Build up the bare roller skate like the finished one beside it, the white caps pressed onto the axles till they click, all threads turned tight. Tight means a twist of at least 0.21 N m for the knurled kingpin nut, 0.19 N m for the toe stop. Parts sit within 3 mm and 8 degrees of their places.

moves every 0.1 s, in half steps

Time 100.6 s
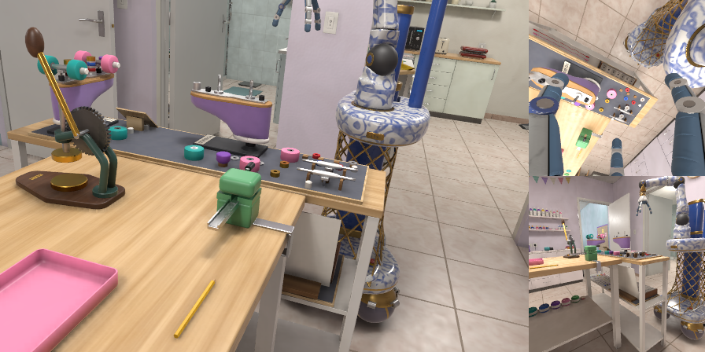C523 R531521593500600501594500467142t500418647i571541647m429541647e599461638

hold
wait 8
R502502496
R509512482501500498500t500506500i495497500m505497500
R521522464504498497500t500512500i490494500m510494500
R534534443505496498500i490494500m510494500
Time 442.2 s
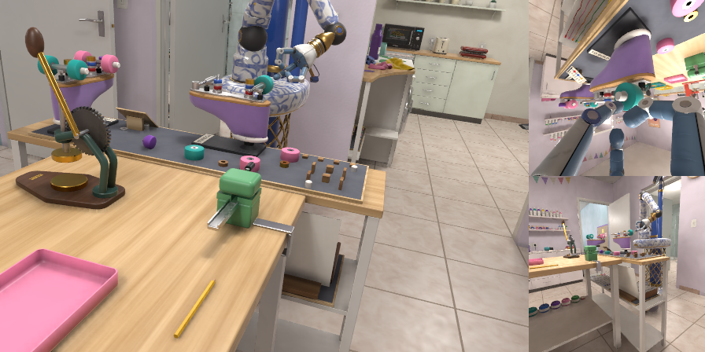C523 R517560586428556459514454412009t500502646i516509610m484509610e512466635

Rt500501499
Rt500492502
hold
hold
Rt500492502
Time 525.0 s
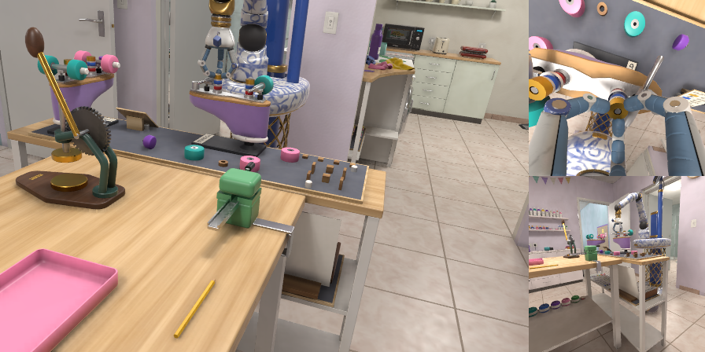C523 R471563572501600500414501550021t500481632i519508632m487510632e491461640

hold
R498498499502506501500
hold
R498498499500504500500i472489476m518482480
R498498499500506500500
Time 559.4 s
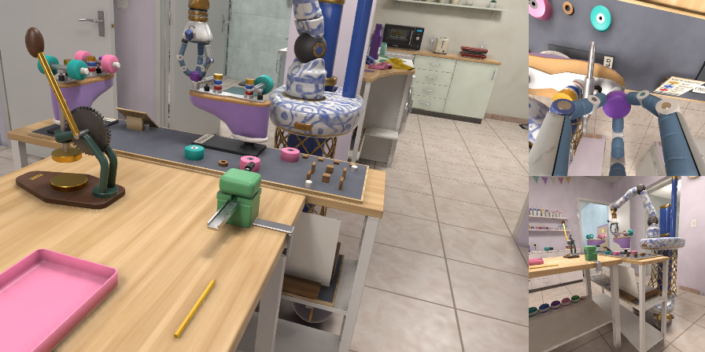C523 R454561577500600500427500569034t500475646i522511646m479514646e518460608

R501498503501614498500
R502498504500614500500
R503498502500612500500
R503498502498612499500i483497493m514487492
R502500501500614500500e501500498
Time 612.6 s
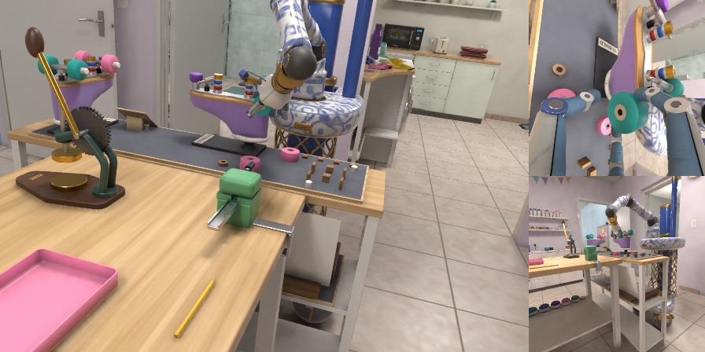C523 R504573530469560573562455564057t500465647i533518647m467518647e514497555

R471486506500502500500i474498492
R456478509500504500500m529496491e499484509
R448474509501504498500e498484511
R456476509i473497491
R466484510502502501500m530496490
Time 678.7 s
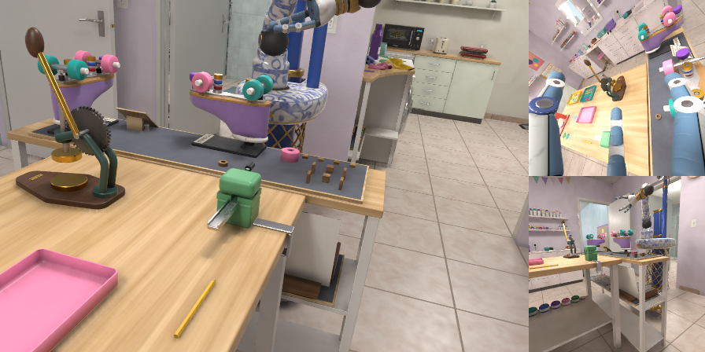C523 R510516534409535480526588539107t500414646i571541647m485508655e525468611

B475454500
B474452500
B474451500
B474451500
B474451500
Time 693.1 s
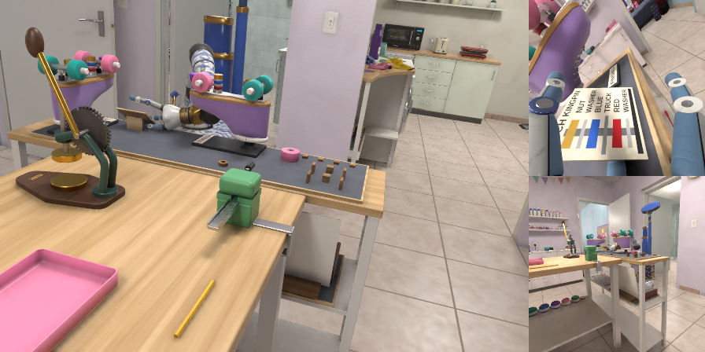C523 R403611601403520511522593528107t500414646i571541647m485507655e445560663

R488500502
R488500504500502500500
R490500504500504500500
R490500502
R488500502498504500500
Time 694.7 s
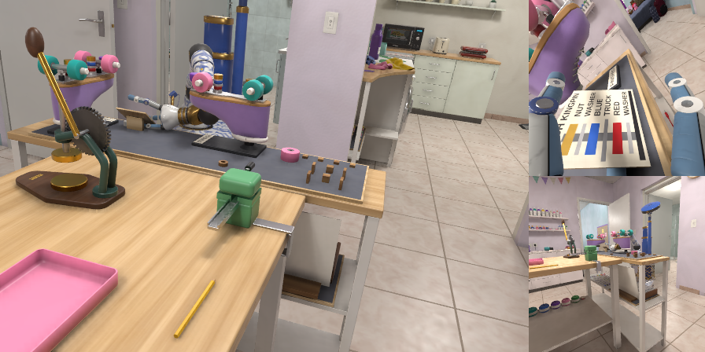C523 R403611601403520512522593528107t500414646i571541647m485507655e445560663

R530498492500490498500
R530498494502488496500
R522498496502488496500
R510498498502492498500
hold
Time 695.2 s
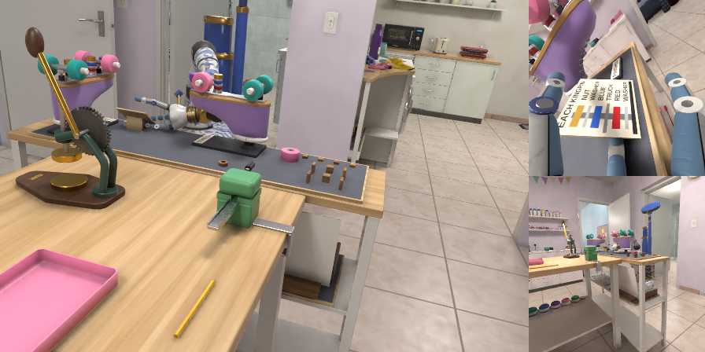C523 R409610599403522503522592531107t500414646i571541647m485507655e447558665

R500500500
R502500500500498498500
R512498498502492496500
R522496496504488492500
R526496494506486488500
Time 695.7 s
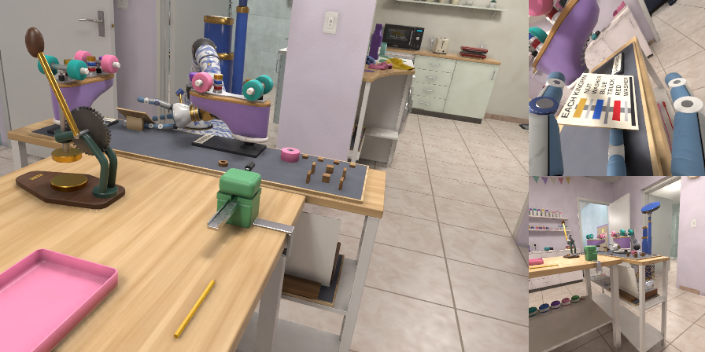C523 R412610598404526497524591535107t500414646i571541647m485508655e448556667

R526496492506486486500
R526496492504490486500
R526496490504494486500
R526496490502496490500
R526496490502496496500
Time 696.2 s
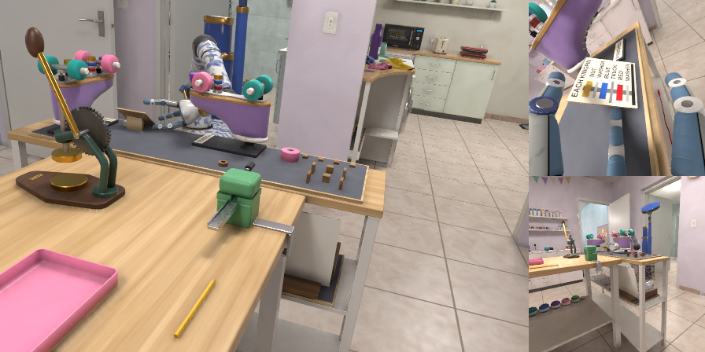C523 R420609596407537491531586540107t500414646i571541647m485508655e448553669

R528492492500498498500
R524486494
R518480498498496500500
R514478500498492502500
R510474502496490502500
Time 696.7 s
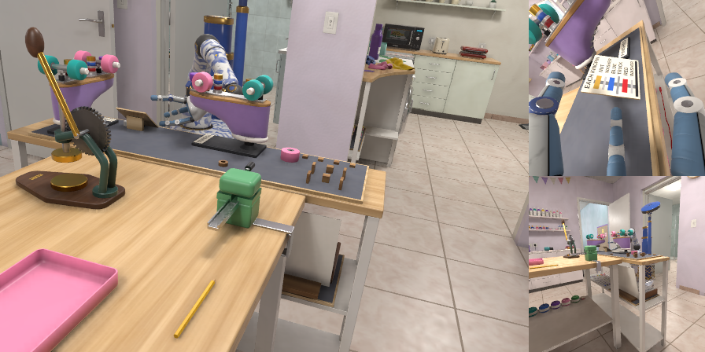C523 R425605594408537487529587541107t500414646i571541647m485508655e450552670

R508472500494490502500
R508472502494490502500
R506478502496492502500
R502488502
hold
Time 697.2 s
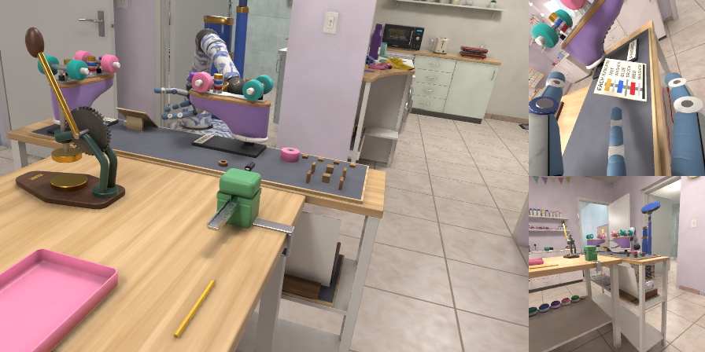C523 R427599595409535479525589539107t500414646i571541647m485508655e450548675

hold
R508490502
R514480502
R516476504
R514478502
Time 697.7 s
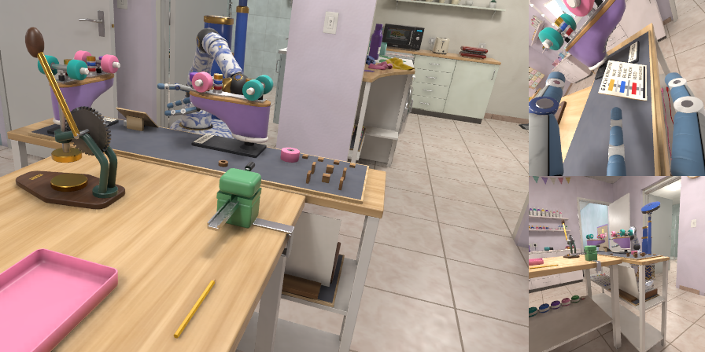C523 R430595595409535479525589539107t500414646i571541647m485508655e451547676

R508488502
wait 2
Rt500501500m499501500
Rm491506502
R500498500t500502501m473516502
Rt500503501m455526496
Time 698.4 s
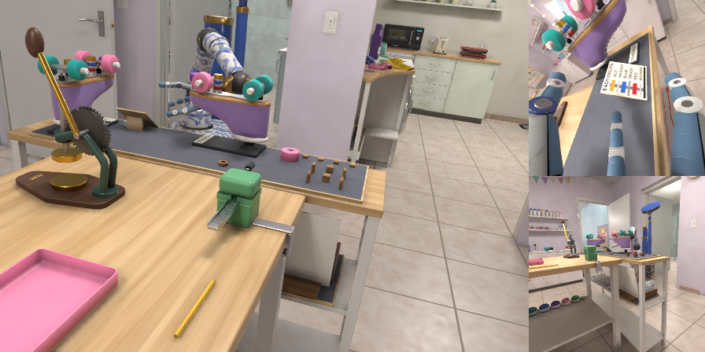C523 R430594595409535479525589539117t500415646i571541647m471516657e451547676

Rm453528490
Rm465521489
Rt500501500
hold
hold
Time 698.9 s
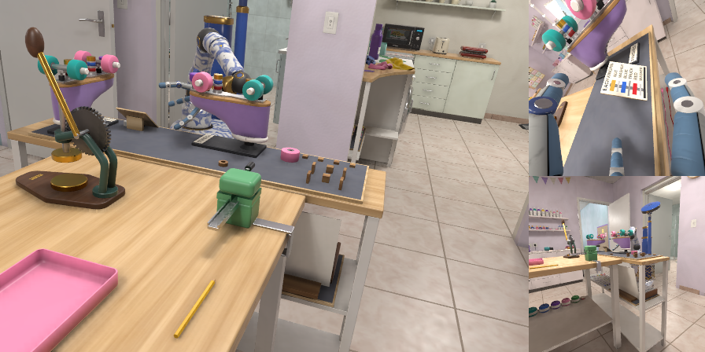C523 R430594595409535479525589539142t500418647i571541647m429541647e451547676

Rt500499500m499501499
Rt500499500
Rt500501500m500500499
Rt500501500m501499499
Rm501499500
Rm503498500
Rm504498501
hold
Rm503498501
hold
Rm502499500
hold
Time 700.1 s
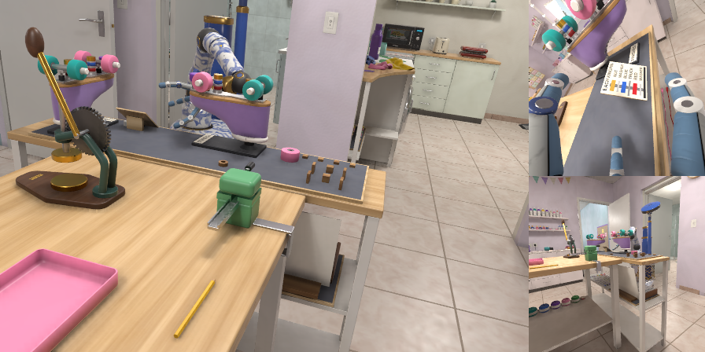C523 R430594595409535479525589539142t500418647i571541647m435538647e451547676

R498500504
R496496524500508494500
R491492548500516486500
R487490570500528476500
R483490582500538468500
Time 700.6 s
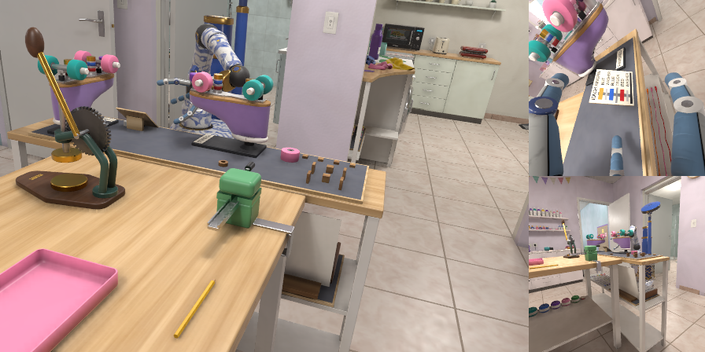C523 R428593605411544490538585535142t500418647i571541647m436537647e448542681

R479492578503546462500
R475494570505550456500
R475498558505550454500
R475500550503550454500
R473502542501550452500
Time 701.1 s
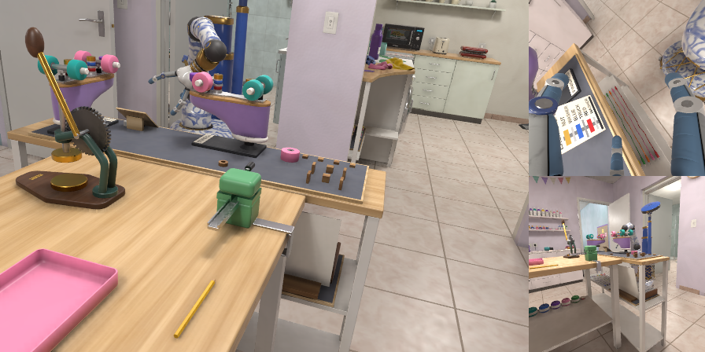C523 R423594625439575526579561510142t500418647i571541647m436537647e438538686

R469502536501550450500
R470504530499548450500
R472502528497548452500
R470500526497548452500
R468500522495546450500
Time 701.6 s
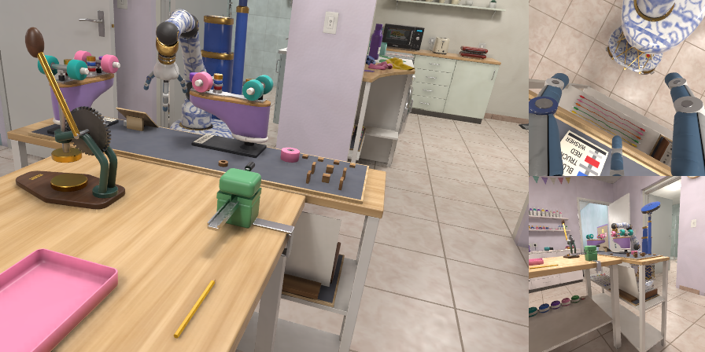C523 R417595634495592540593519468142t500418647i571541647m436537647e425536690

R468500520493544450500
R468498518491546452500
R466498514489546452500
R462500509489544452500
R458502503487544452500
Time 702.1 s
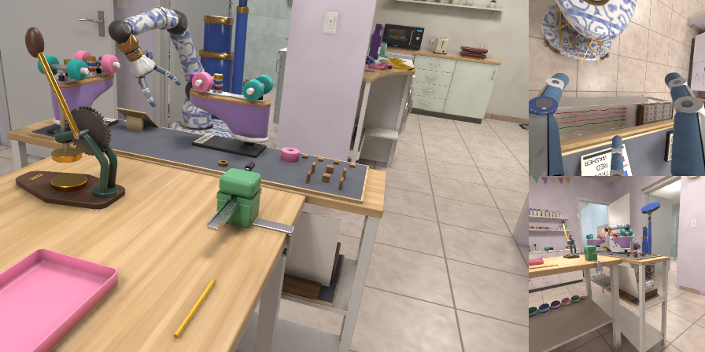C523 R409595638551583521569475432142t500418647i571541647m436537647e413534697

R456504499487546454500
R454508493487544456500
R454512485487540460500
R454512481488534468500
R458510481492530474500
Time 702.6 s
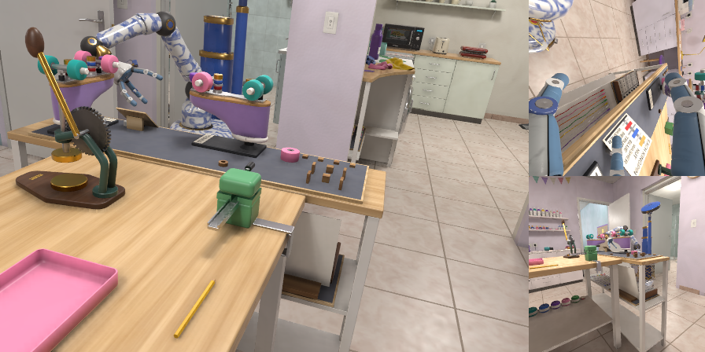C523 R398596634581557485523447418142t500418647i571541647m436537647e401538700

R468510486494522482500
R478508490496514488500
R486504494
R492502496500504496500
hold
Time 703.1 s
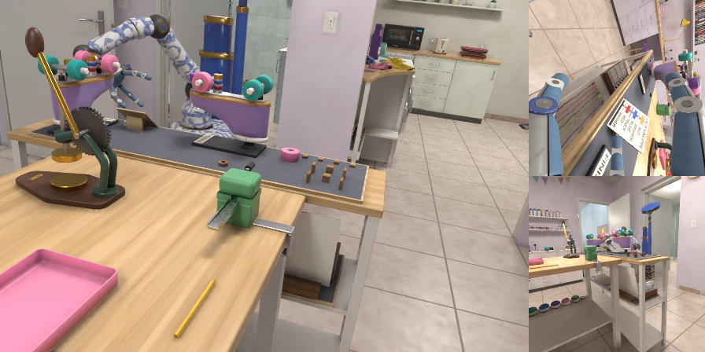C523 R392598631584547473506443418142t500418647i571541647m436537647e395541699

hold
hold
hold
hold
R502510496500498500500
R504520492500496498500
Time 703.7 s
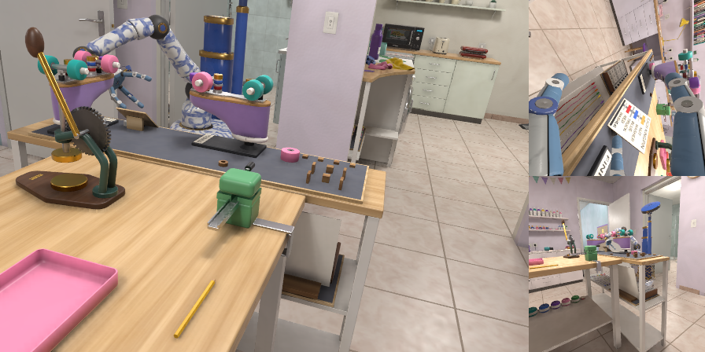C523 R393599630585547474506443418142t500418647i571541647m436537647e395541698

R502526486500496496500
R500528482500498496500
R500526480500498496500
R500522480500498496500
R502516482500498498500
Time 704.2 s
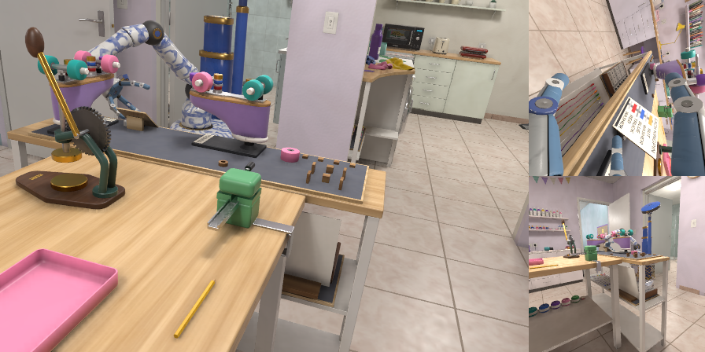C523 R393606625587543477506443418142t500418647i571541647m436537647e391547693

R504510486500498498500
R504504490
R502500494
R500500498
hold
R500500500
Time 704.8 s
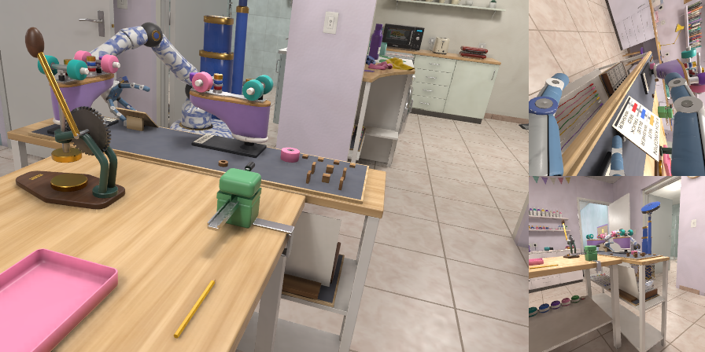C523 R394607623588543477506443418142t500418647i571541647m436537647e390548691

hold
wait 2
R502500496500498498500
R502502492
R502502490502496496500
R502500490502496492500
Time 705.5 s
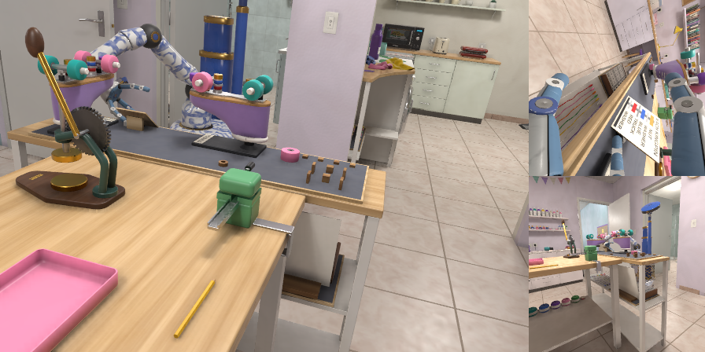C523 R394607622589541479507443418142t500418647i571541647m436537647e389550690

R502500488500496488500
R502500490500494486500
R502498492502494486500
R504498492500498488500
R506498492500498490500
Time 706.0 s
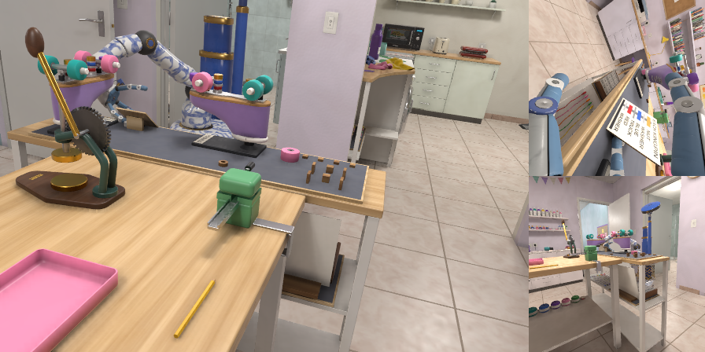C523 R395607619594531483504444418142t500418647i571541647m435537647e385556686

R508500492500498492500
R506500490500500494500
R504498490498502498500
R502500490498502498500
R500500490498504498500
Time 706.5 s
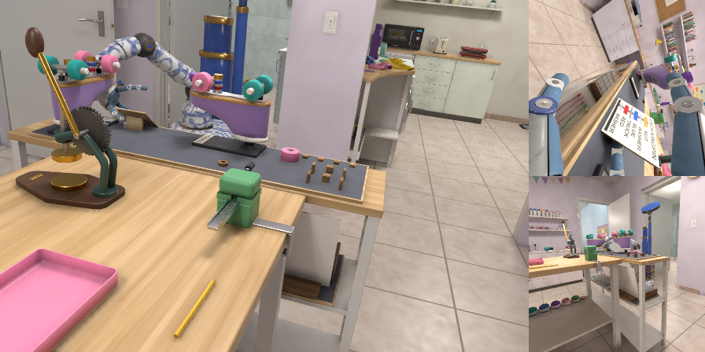C523 R396607616595526483501443418142t500418647i571541647m435537647e384559684

R498500490
R498500492498504500500
R498500490496504498500
R498500490
R498500490500504500500
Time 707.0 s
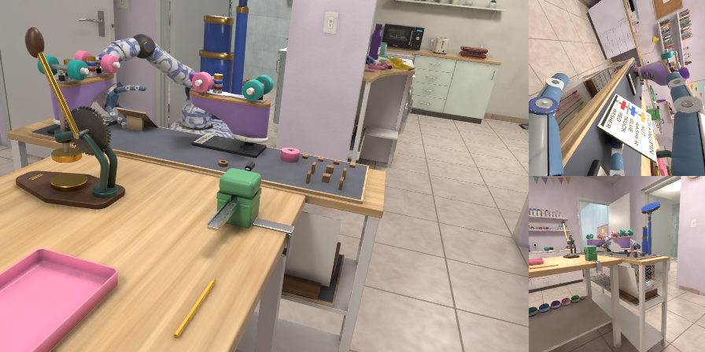C523 R396607613595524480498441419142t500418647i571541647m435537647e384560684

R498498490500504498500
R500498490500506498500
R500498490502506496500
R500496490504506496500
R500498490504508496500
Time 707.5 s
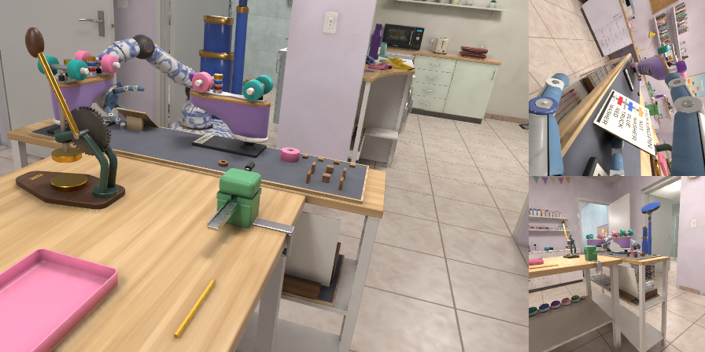C523 R396606610594522475492443418142t500418647i571541647m435537647e383560684

R502496490504508494500
R500496492504506494500
R500498492504506494500
R500496490506506494500
R498496490506504494500
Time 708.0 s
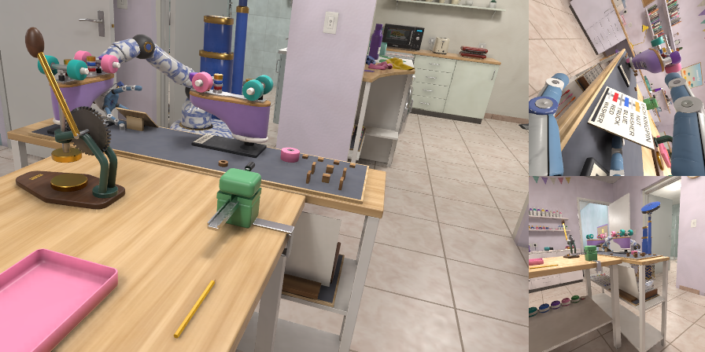C523 R396605608594519470484447417142t500418647i571541647m435537647e383560684

R498496490506504494500
R500496490504506494500
R500496492504506494500
hold
hold
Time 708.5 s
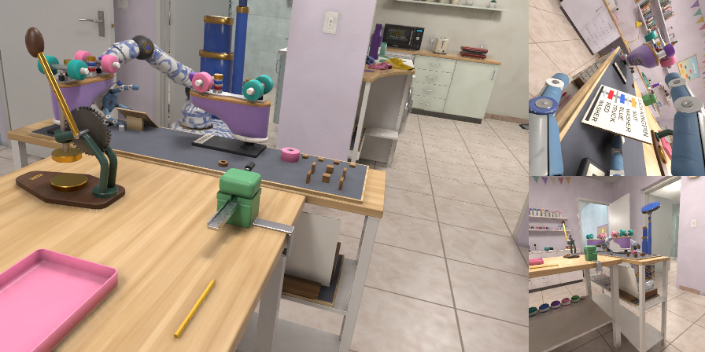C523 R395604605593515467478452415142t500418647i571541647m435537647e383561684

R500500500500500498500
hold
hold
hold
R502502508494496508500
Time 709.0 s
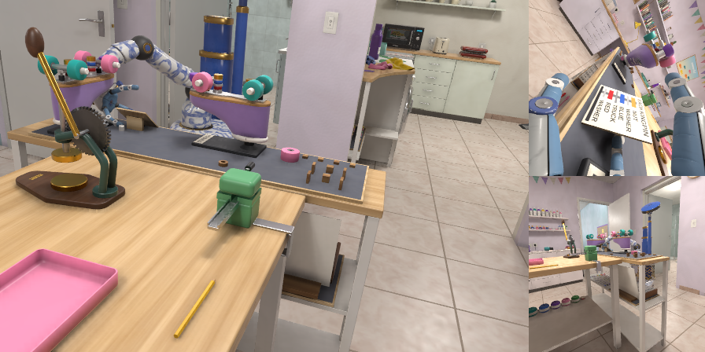C523 R395604605593515467478452415142t500418647i571541647m435537647e383561683

R502506518490490514500
R502508526488486516500
R500508526488484514500
R502504528492484510500
R502502528498486508500
